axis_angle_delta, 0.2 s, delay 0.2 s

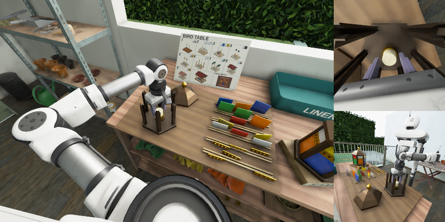R 667 131 87, 0 0 -100, -81 59 0, 54. Base. Camera 247 14 576, 65 12 -75, 18 -98 0

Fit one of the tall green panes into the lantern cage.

position: 0.5 -1.1 8.1; rotation: 0.00 -0.01 1.00 3.7
base: 0.0 0.0 0.0
